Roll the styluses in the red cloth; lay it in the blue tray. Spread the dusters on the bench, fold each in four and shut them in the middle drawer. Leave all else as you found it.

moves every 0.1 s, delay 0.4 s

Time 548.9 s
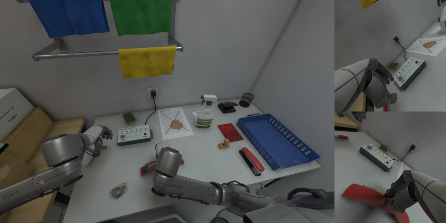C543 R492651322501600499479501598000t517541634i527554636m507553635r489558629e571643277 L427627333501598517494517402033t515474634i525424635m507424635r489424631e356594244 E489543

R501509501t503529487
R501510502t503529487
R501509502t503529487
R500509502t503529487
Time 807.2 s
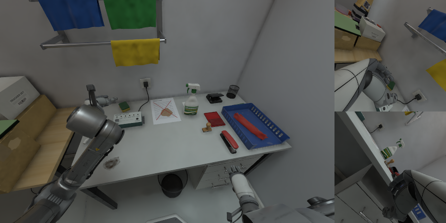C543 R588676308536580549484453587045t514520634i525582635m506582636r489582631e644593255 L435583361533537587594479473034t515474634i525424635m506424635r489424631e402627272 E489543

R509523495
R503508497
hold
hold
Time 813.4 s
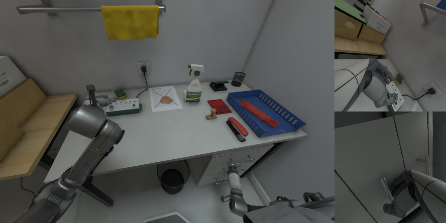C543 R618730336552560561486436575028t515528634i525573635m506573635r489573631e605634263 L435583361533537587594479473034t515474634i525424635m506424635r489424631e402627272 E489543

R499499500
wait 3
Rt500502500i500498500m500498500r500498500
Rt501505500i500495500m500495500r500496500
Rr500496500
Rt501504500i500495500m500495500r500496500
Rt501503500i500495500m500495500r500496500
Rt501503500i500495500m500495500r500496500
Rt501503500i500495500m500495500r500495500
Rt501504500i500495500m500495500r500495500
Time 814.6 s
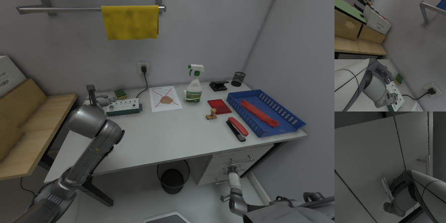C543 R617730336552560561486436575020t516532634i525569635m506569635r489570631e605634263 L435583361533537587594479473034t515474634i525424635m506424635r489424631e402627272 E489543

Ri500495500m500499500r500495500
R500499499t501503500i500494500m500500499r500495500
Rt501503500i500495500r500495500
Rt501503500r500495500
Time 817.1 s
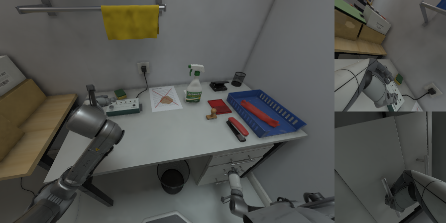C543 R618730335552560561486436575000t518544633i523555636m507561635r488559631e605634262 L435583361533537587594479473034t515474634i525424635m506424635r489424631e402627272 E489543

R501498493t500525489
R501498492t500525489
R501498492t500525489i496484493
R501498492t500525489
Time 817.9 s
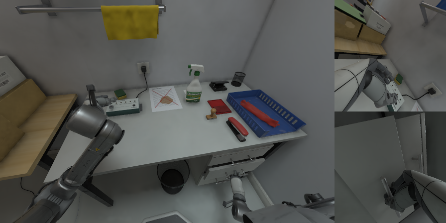C543 R619730329552560561486436575000t518544633i527553635m506561634r488558631e607634259 L434583361533537587594479473034t515474634i525424635m506424635r489424631e402627272 E489543

Rt499525489
Rt499525489i499481492
Rt499525488
R501498495t499525488
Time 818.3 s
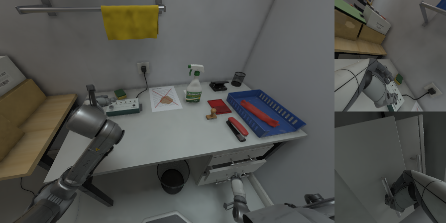C543 R619730327552560561486436575000t518544633i522555636m506561634r488558631e608633258 L434583361533537587594479473034t515474634i525424635m506424635r489424631e402627272 E489543

R502498485499500501500t499526488i497483492
R504498475498500500500t498526488e511495492
R505499470t498526488i496485493
R505499471499499500500t498526488i495490496
R504498471498499500500t498526488
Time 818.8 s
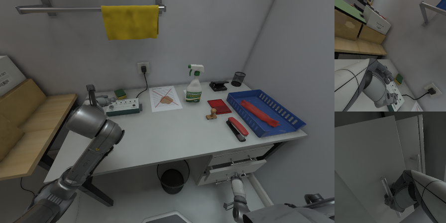C543 R619730326552560561486436575000t517543633i524555636m506560634r488557630e608633257 L434583361533537587594479473034t515474634i525424635m506424635r489424631e402627272 E489543

R505498471t498526488i494489495
R505498471498500500500t498525488i495485493
R505498470t498525489i496484493
R505498470498500499500t498525489
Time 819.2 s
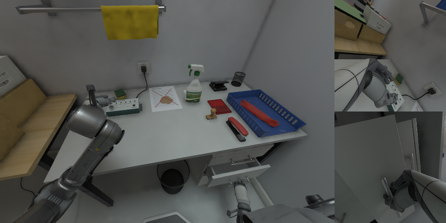C543 R621730316552561560486437576000t518544633i528553635m506560634r488558630e611632253 L434583361533537587594479473034t515474634i525424635m506424635r489424631e402627272 E489543

R505499470t498525488i495488495
R505499471498499500500t498526488i493490496
R505499471498499500500t498526488
R505499470t498525489i493486494
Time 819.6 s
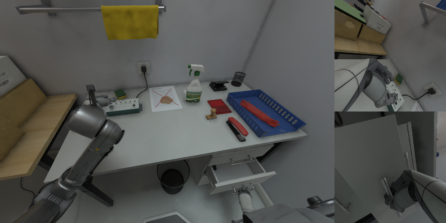C543 R623730305552562558486439578000t518544633i527553635m506560634r488558631e614630248 L434583361533537587594479473034t515474634i525424635m506424635r489424631e402627272 E489543

R505499473498500500500t498525488i495483492
R503498483499500500500t498525489i496482492r501498500
Rt498525488i499481491
Rt497526488
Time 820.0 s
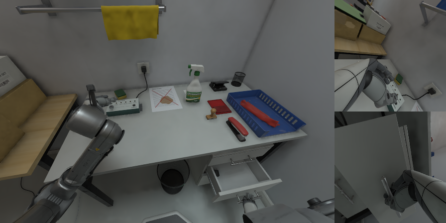C543 R625730294552564557485441580000t518544633i526555636m506560634r488558630e616629242 L434583361533537587594479473034t515474634i525424635m506424635r489424631e402627272 E489543

Rt497525489i498484493m500495498
Rt495518493i498491496m500497499r500499500
Rt496519493i500488496
R500498500t496522491i501483493m500496498
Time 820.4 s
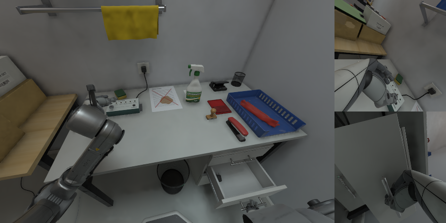C543 R627730287553564556485442580000t518544633i523554635m506560634r489558631e616628238 L434583361533537587594479473034t515474634i525424635m506424635r489424631e402627272 E489543

Rt495518493i499489496m500497499
Rt495519492i497492497
Rt496523490i495491496m500497498
Rt497526489i495487495m500496498
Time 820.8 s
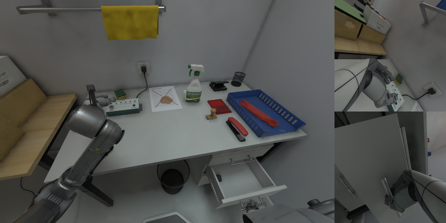C543 R627730287553564556485442580000t517543633i524554635m506560634r489557631e616628238 L434583361533537587594479473034t515474634i525424635m506424635r489424631e402627272 E489543

Rt497526488i496486494r500499500
R500498499t495518492i498490496m500497499r500499500
R501498496t495519492
R501498494t496522490
R501498492t496525489i495487495m499495498
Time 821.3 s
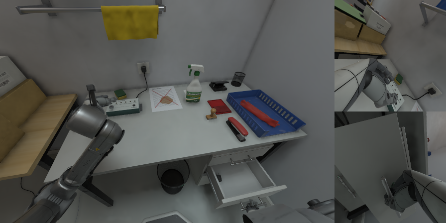C543 R627730287553564556485442580000t517543633i525554636m507560634r489557631e617628238 L434583361533537587594479473034t515474634i525424635m506424635r489424631e402627272 E489543

R501498491t497526488i495486494r500498500
R501498491499500500500t497526488i495484493
R502498491t497526488i496483492
R502498492t496527488i498482492
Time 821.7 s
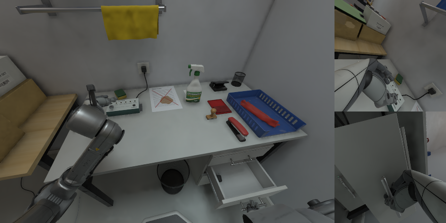C543 R627730286553564556485442580000t517543633i526554636m507560634r489557631e616628238 L434583361533537587594479473034t515474634i525424635m506424635r489424631e402627272 E489543

R502498491t496527488i496483493
R501499492t496527488i495487494m500497498
R501499492t496527487i496486493
R501498492t496528487i495489495
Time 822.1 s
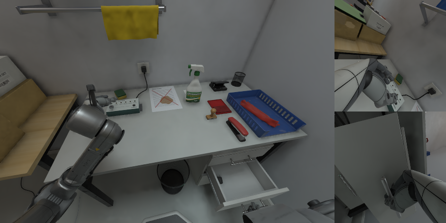C543 R627730284553564555485443581000t517543633i527554636m506559634r489556631e617628237 L434583361533537587594479473034t515474634i525424635m506424635r489424631e402627272 E489543

R502498491499499500500t496526488i496487494m500495497r500497499
R502498491t496525488i497485493m500494497
R501498492t496525489i496486494
R501498492t496525488i497485493
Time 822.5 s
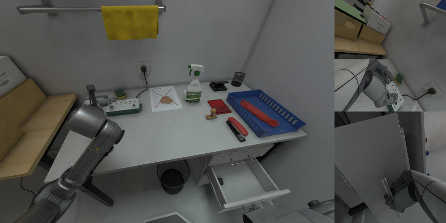C543 R628730281553564555485443581000t518544633i524553635m506560634r489558631e616628235 L434583361533537587594479473034t515474634i525424635m506424635r489424631e402627272 E489543

R501498492t495526489i496486494
R502498491t495526488i496487494
R502498491t495526488i497485493
R502498492t495526488i499482492
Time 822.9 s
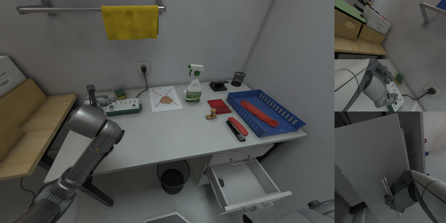C543 R628730279553564555484444581000t518544633i525553635m506560634r488557631e616628234 L434583361533537587594479473034t515474634i525424635m506424635r489424631e402627272 E489543

R501498492t495526488i496487494
R501498492499500501500t495526488
R502498491t495526488i497486494
R502498491t495526488i496487494
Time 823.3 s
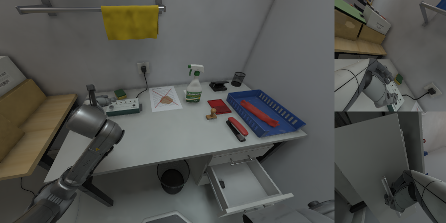C543 R629730276553564555484444581000t518544633i525553635m506560634r488557631e616628233 L434583361533537587594479473034t515474634i525424635m506424635r489424631e402627272 E489543

R501498491t495526488i495488495
R501498492t495526488i494490496
R502498492499500500500t495526488i496487494
R502498491t495525488i496484493m500495498
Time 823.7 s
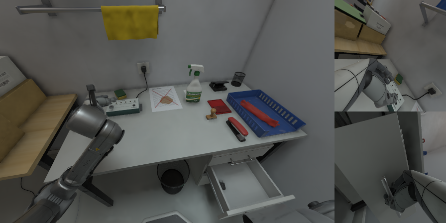C543 R629730274553565555485444581000t518544633i528552635m506560634r488557631e616627232 L434583361533537587594479473034t515474634i525424635m506424635r489424631e402627272 E489543

R502498491t494525488i495485493
R501498492t495526488i494490496
R501498492t495526488i496486494
R502498492t494525488i498482492
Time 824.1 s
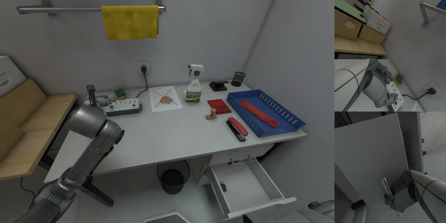C543 R630730272553565554485445582000t518544633i527553635m506560634r488557631e616627230 L434583361533537587594479473034t515474634i525424635m506424635r489424631e402627272 E489543

R502498491t494525488i496483492
R501498491t494526488i495487494
R501498491t494526488i495489495
R501498492t494526488
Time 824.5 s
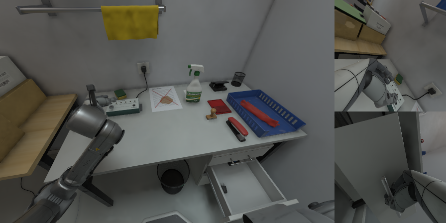C543 R630730269553565554485445582000t518544633i526554636m507560634r488557631e616627229 L434583361533537587594479473034t515474634i525424635m506424635r489424631e402627272 E489543

R501498492499500500500t494526488
R502498492t494526488i495487494
R502498491t494526488
R502498491t494526488i497485494
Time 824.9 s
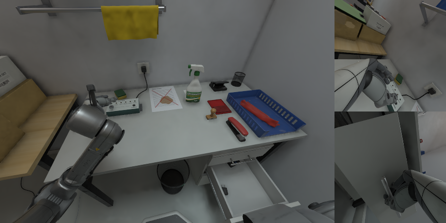C543 R630730266553565554485445582000t518544633i526552635m507560634r488557631e615627228 L434583361533537587594479473034t515474634i525424635m506424635r489424631e402627272 E489543

R502498492t494526488i499483492
R502498492t494526488i499482492
R502498492t494526488i497484493
R502498491t494526488i497486494
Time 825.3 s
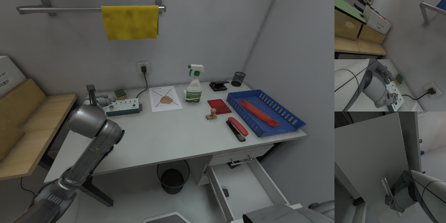C543 R631730264554565553484445582000t517544633i521554635m507560634r488557631e615627227 L434583361533537587594479473034t515474634i525424635m506424635r489424631e402627272 E489543

R502498492499499500500t493526488i497485493
R502498491t493526488
R502498492t493526488i498483492
R502498491t493526488
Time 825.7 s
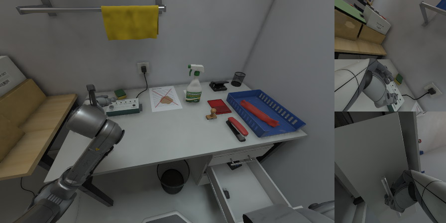C543 R631730262553565553485445582000t517544633i525554635m507560634r488557631e615627225 L434583361533537587594479473034t515474634i525424635m506424635r489424631e402627272 E489543

R502498492t493526488i498484493
R502498491499500501500t493526488i497486494m499495498
R502498492t493526488i497487494
R502498492t493526488
